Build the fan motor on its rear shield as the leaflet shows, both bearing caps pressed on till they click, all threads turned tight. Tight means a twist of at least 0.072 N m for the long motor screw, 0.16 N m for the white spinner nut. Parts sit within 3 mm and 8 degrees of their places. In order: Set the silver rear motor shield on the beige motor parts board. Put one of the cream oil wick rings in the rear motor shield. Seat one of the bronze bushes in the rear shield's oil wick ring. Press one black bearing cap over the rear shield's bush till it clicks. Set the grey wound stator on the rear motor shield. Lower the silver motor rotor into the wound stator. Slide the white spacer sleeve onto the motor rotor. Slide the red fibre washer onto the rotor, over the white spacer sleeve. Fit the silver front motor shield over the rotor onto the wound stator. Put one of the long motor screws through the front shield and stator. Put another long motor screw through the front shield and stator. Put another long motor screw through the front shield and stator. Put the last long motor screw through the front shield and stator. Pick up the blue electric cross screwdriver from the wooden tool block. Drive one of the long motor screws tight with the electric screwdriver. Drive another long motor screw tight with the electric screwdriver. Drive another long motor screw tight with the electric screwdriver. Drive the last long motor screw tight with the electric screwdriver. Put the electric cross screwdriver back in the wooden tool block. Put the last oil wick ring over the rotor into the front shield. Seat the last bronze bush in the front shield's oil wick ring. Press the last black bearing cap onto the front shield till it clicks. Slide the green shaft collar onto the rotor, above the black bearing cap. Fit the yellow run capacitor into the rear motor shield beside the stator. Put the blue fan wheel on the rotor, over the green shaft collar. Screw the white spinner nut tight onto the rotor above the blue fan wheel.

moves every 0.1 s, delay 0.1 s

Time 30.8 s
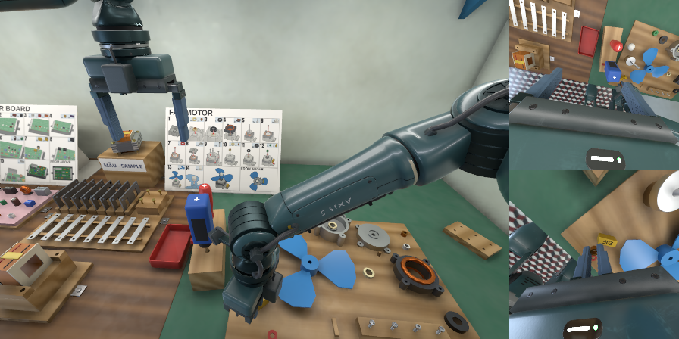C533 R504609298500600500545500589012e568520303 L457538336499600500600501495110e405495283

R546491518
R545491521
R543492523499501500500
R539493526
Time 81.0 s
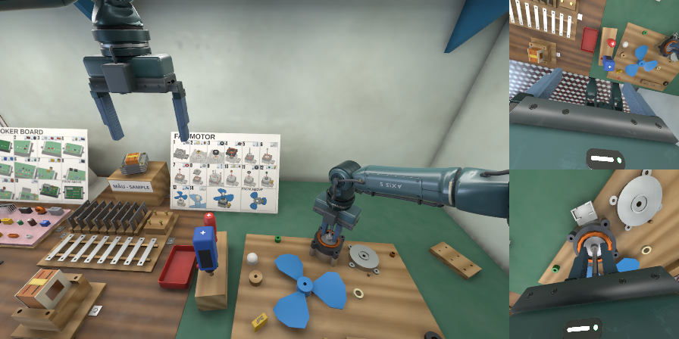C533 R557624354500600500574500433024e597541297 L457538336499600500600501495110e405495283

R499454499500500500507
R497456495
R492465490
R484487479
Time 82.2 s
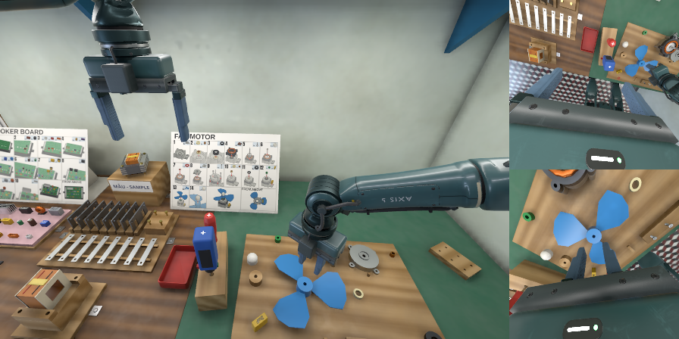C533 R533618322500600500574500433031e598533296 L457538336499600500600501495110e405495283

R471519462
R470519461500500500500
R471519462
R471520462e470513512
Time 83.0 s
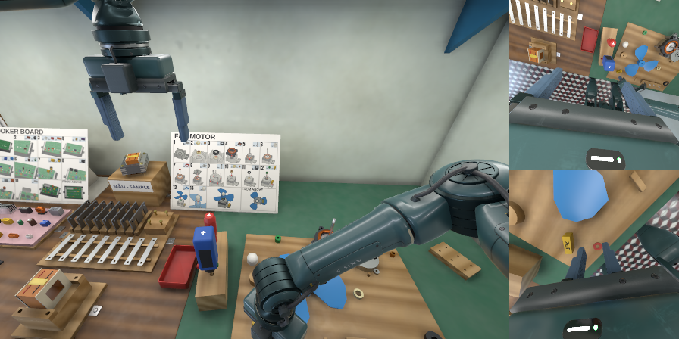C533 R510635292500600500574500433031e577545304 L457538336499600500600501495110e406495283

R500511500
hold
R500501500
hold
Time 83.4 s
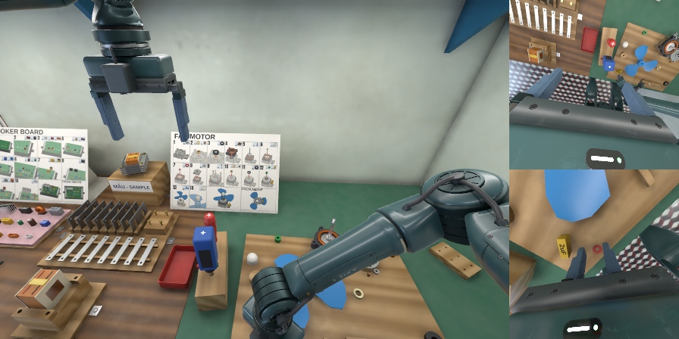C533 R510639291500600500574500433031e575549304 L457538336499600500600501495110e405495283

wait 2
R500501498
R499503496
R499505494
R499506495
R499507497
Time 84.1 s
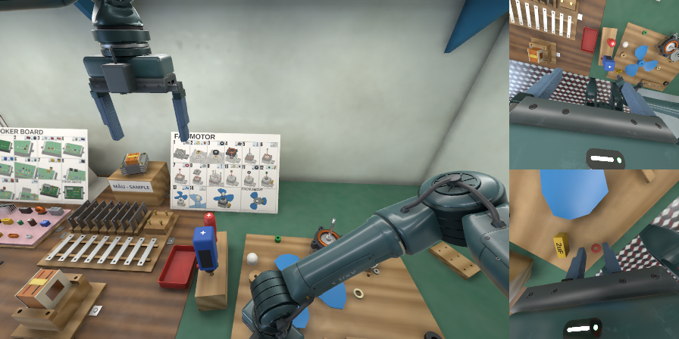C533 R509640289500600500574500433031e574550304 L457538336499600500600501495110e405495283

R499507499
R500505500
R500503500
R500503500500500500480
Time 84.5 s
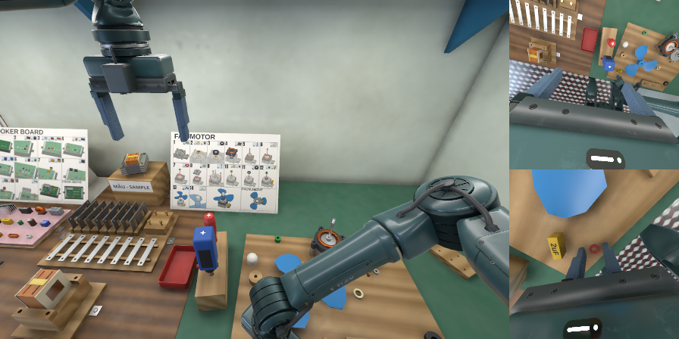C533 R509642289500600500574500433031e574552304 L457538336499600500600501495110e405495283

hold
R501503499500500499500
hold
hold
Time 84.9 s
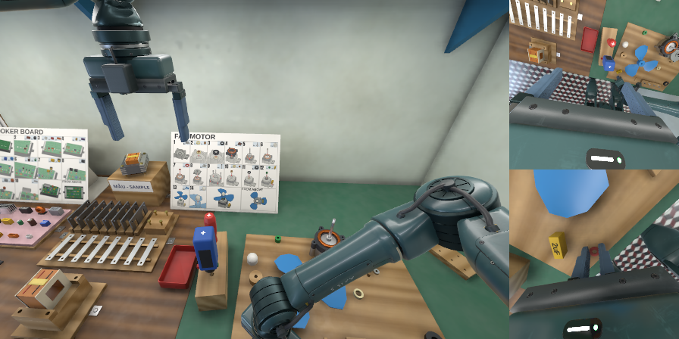C533 R509642289499600500574501433017e574552304 L457538336499600500600501495110e405495283

hold
R501503500499500499493
R501503500500500499504
hold
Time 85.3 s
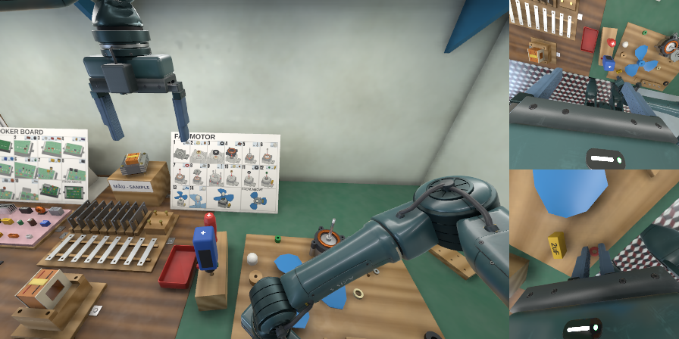C533 R509642289500600500574500433017e574552304 L457538336499600500600501495110e405495283

hold
hold
hold
R501494499
R501485500e502488501
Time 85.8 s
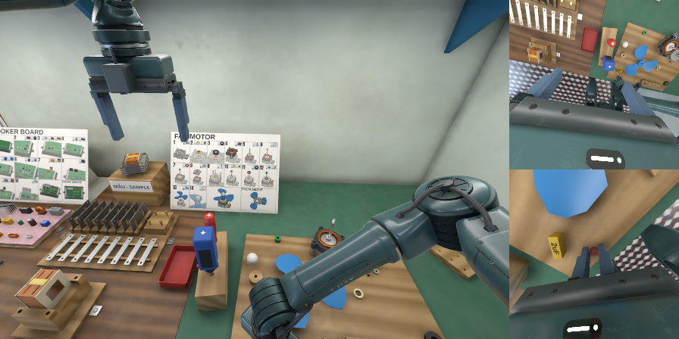C533 R509641289500600500574500433017e574551304 L457538336499600500600501495110e405495283

R501475502e505481501
R504470505499500500500e509476500
R510471513e517477498
R517475523
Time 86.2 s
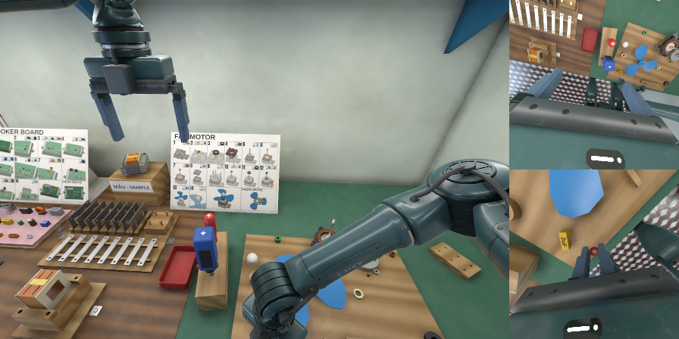C533 R511630292500600500574500433017e578542304 L457539336499600500600501495110e405495283

R523481531
R526484536
R528485538
R528484539500500501500
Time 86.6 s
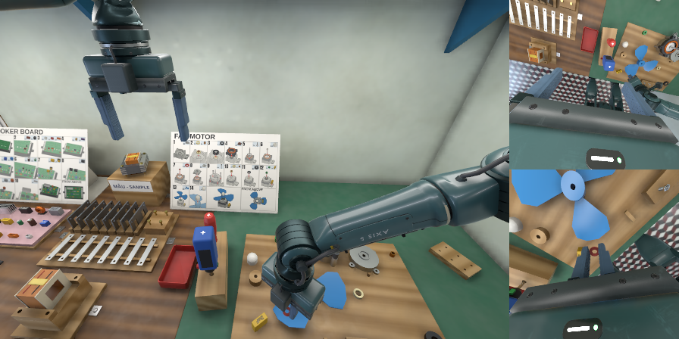C533 R521623305500600500574500433017e587537301 L457538336499600500600501495110e405495283

R528484538
R528484538e515489491
R528485538
R528485538499500500500
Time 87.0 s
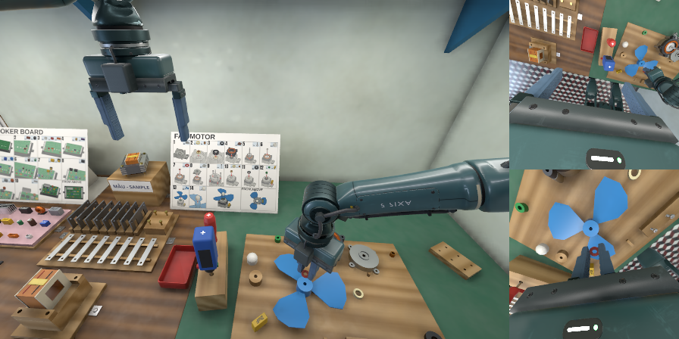C533 R533616322500600500574501433017e597533296 L457538336499600500600501495110e405495283

R528485538
R528484539
R528484539
R527485537
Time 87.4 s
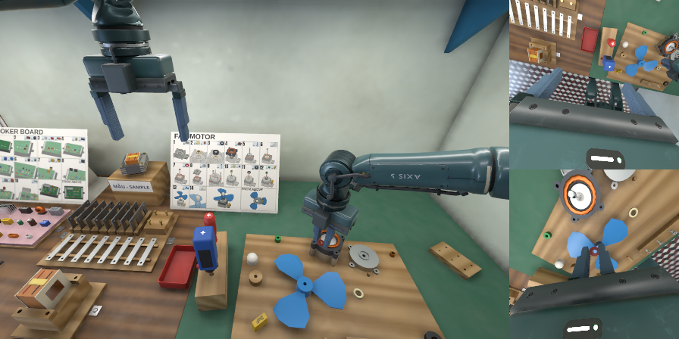C533 R547609341500600499574500433017e600532294 L457538336499600500600501495110e405495283

R521488530
R515491522
R509495513
R505498507
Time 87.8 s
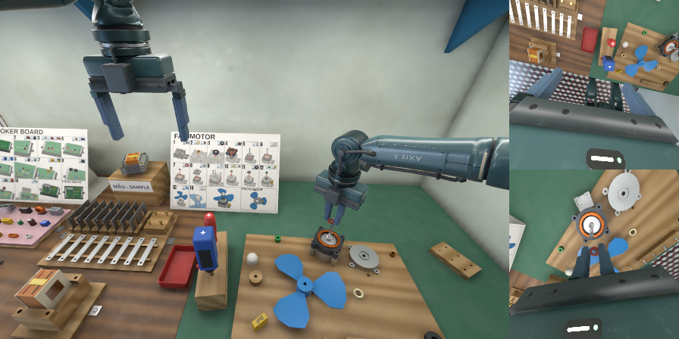C533 R554605351500600500574499433017e600532294 L457538336499600500600501495110e405495283

R502499503
hold
R500500500
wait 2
R500501501500500501500
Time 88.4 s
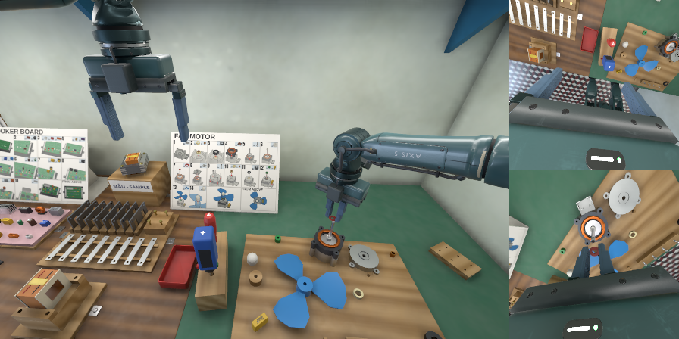C533 R555605352501600500574499433017e599532295 L457538336499600500600501495110e405495283

R501502502
R503503502
R503503502
R503502502
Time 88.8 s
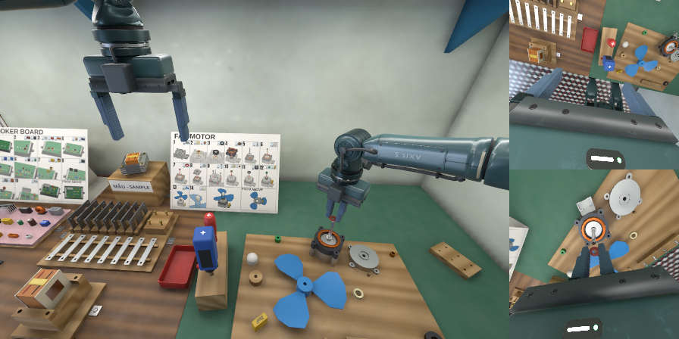C533 R555606353500600500574500433017e599532295 L457538336499600500600501495110e405495283

R502502503
R502503503
R502503503
R501503501
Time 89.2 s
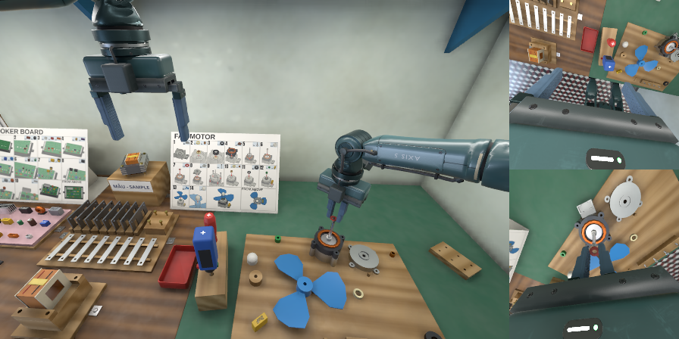C533 R556607354500600500574500433017e599533295 L457538336499600500600501495110e405495283

R500504500
R499505499
R500500500
R500500499
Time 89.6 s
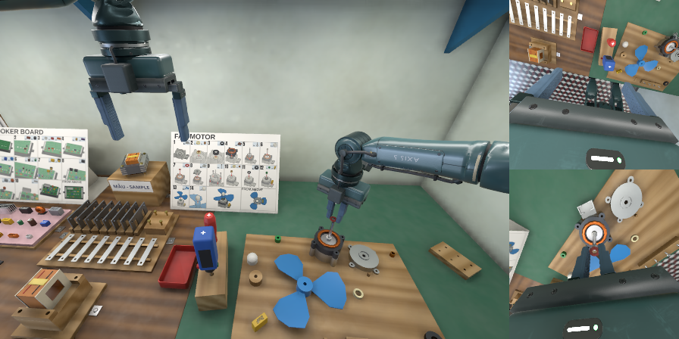C533 R556608354500600500574500433017e599534295 L457538336499600500600501495110e405495283

hold
hold
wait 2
R499501500
R499502501
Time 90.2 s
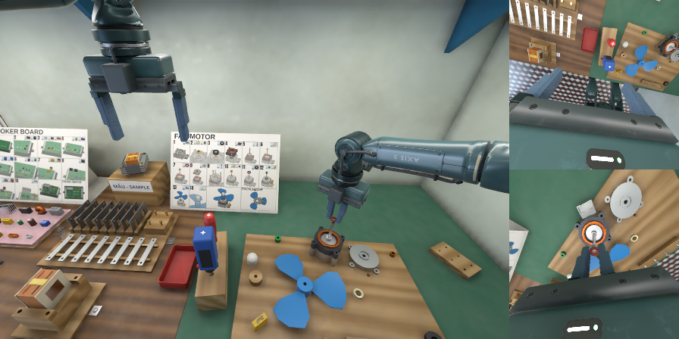C533 R556608354500600500574500433017e599534295 L457538336499600500600501495110e405495283

hold
R499502499
R499502498
R501502498
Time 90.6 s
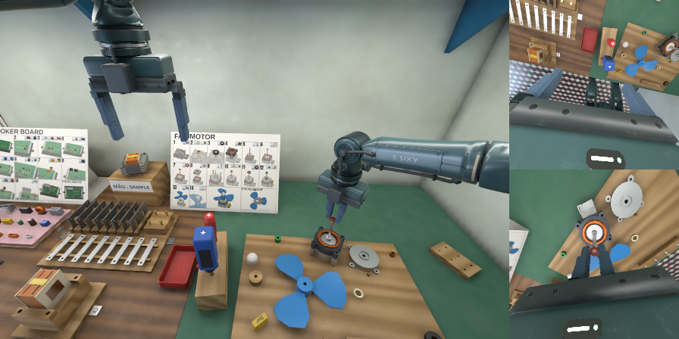C533 R556608354500600500574500433017e599534295 L457538336499600500600501495110e405495283

R502502499
R502502500
R501502501
R500502501
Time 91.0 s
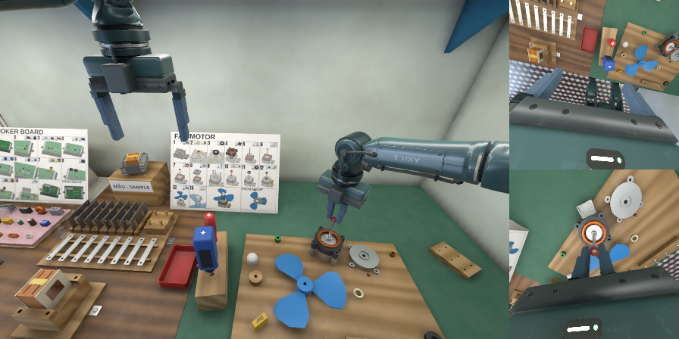C533 R556608354500600500574500433017e599534295 L457538336499600500600501495110e405495283

hold
R499502499
hold
hold
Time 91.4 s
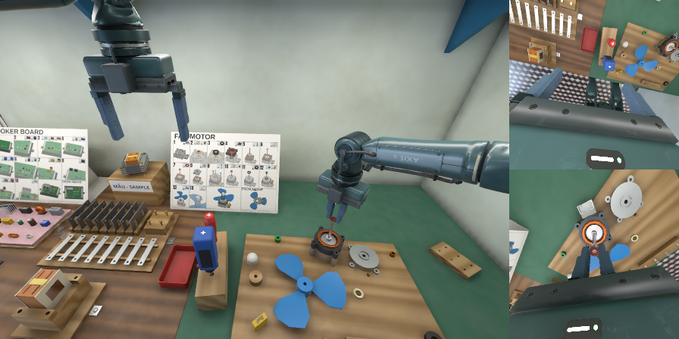C533 R556608354500600500574500433017e599534295 L457538336499600500600501495110e405495283

hold
R500498500
R500495499
R498493497
R496494495
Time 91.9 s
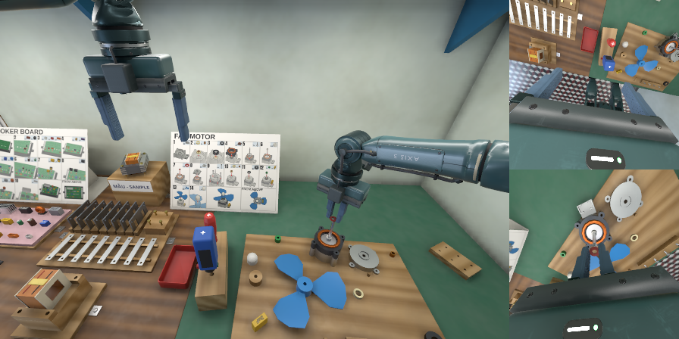C533 R556607354500600500574500433017e599533295 L457538336499600500600501495110e405495283

R496496496
R498498498
hold
hold
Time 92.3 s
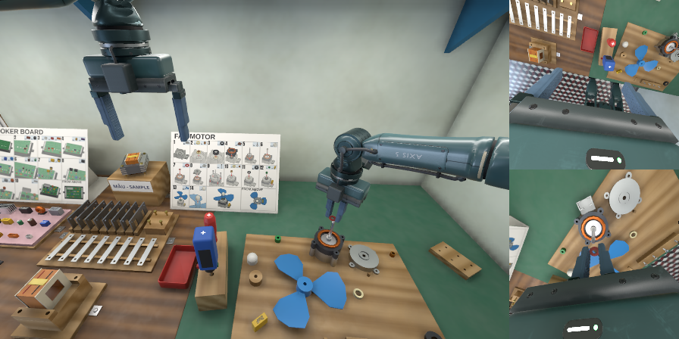C533 R555605352500600500574500433017e600532294 L457538336499600500600501495110e405495283

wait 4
R501502501
R502503502
R502503503
R502502503
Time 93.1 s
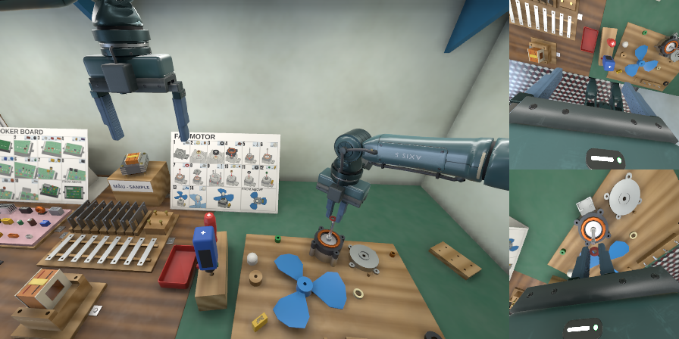C533 R555606353500600500574500433017e599532295 L457538336499600500600501495110e405495283

R503502503
R503502502
R502503502
R501503502
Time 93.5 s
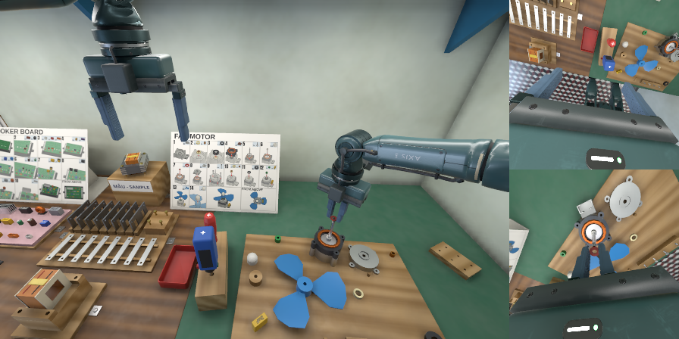C533 R556607354500600500574500433017e599533295 L457538336499600500600501495110e405495283

R500504500
R499505499
R500506500
R500500500
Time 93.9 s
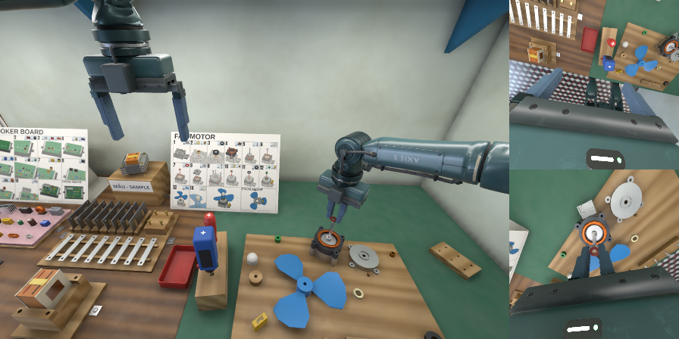C533 R556608354500600500574500433017e599534295 L457538336499600500600501495110e405495283

R500500499
hold
hold
hold
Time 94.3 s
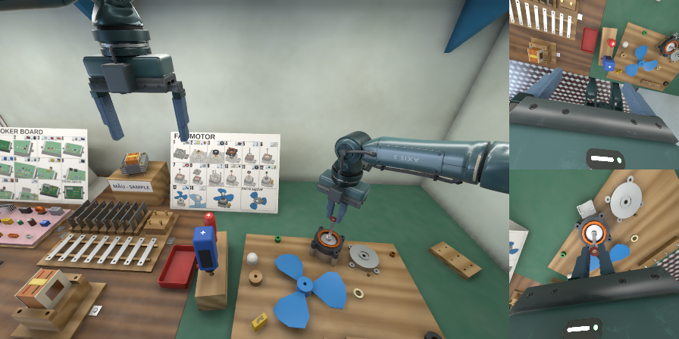C533 R556608354500600500574500433017e599534295 L457538336499600500600501495110e405495283

hold
R499501501
R499502501
R499502500
R499502499
R500502498
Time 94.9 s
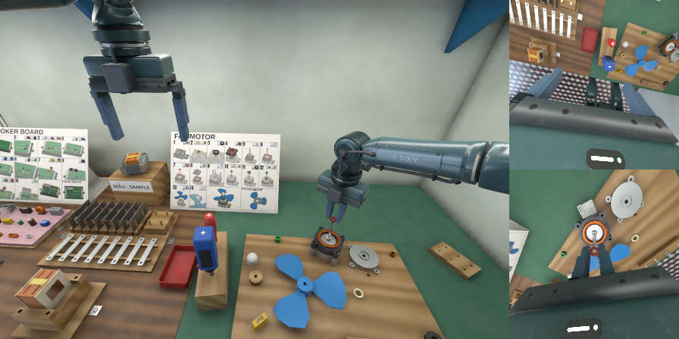C533 R556608354500600500574500433017e599534295 L457538336499600500600501495110e405495283

R501502498
R502502499
R502502500
R501502501
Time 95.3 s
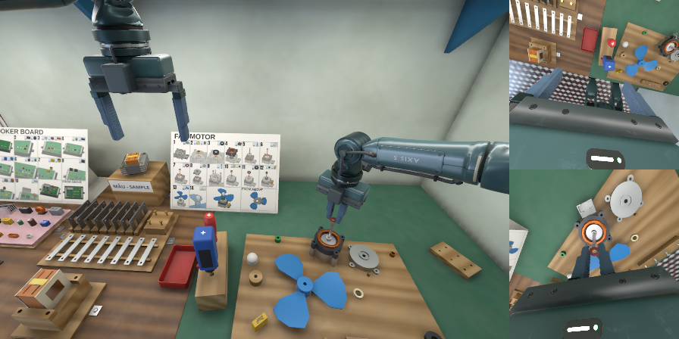C533 R556608354500600500574500433017e599534295 L457538336499600500600501495110e405495283

R500502502
R499502501
R499502499
hold
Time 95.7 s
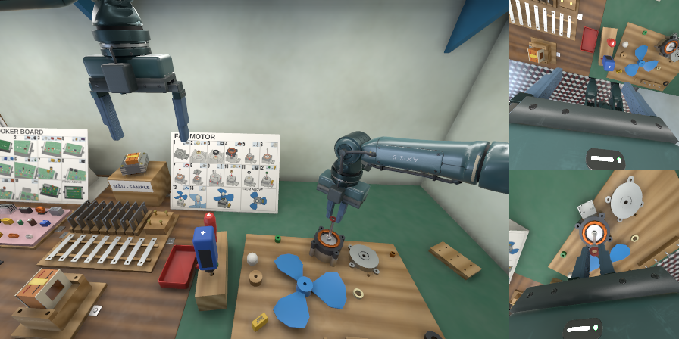C533 R556608354500600500574500433017e599534295 L457538336499600500600501495110e405495283

hold
hold
R501498500
R500495499
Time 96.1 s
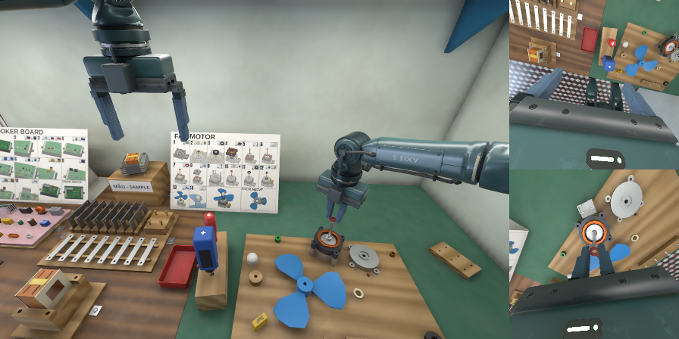C533 R556608354500600500574500433017e599534295 L457538336499600500600501495110e405495283

R498493497
R496494495
R496496496
R498498498
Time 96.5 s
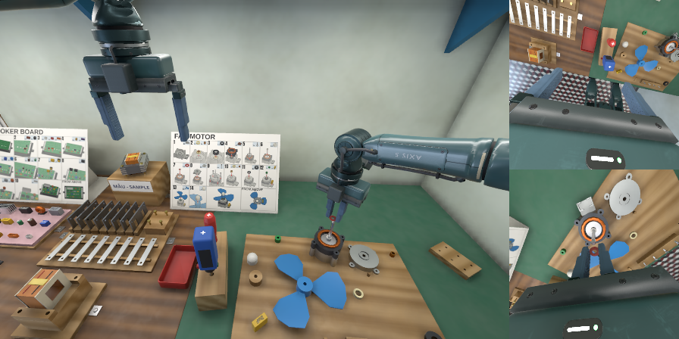C533 R555605352500600500574500433017e600532295 L457538336499600500600501495110e405495283

hold
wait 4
R500501500
R501502501
R503503503
